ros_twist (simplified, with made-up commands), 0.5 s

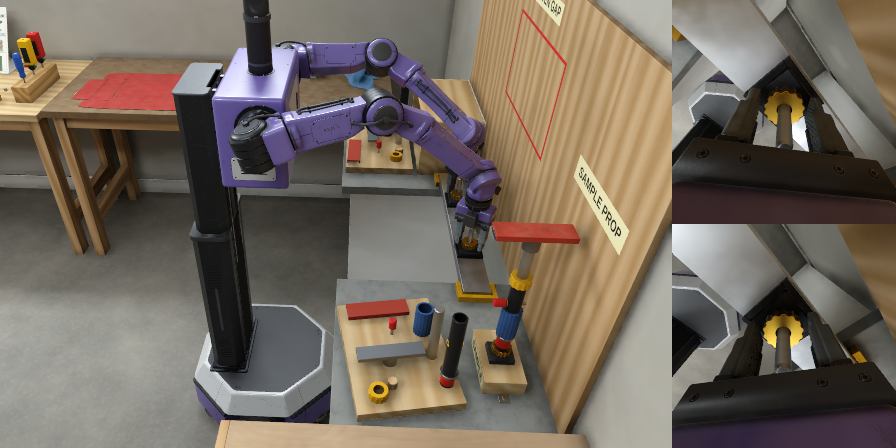R 617 -122 858, 0 0 -100, 87 -50 0, 53. L 618 120 858, 0 0 -100, 65 -76 0, 53. Base. Camera 283 -1321 1808, -2 80 -60, 100 4 1

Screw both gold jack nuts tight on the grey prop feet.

right_twist: {linear: {x: 0.000, y: -0.001, z: 0.000}, angular: {x: 0.00, y: 0.01, z: 1.93}}
right_gripper: {position: 0.053}
left_twist: {linear: {x: 0.000, y: -0.001, z: 0.000}, angular: {x: 0.00, y: 0.00, z: 1.93}}
left_gripper: {position: 0.053}
cmd_vel: {linear: {x: 0.000, y: 0.000}, angular: {z: 0.000}}
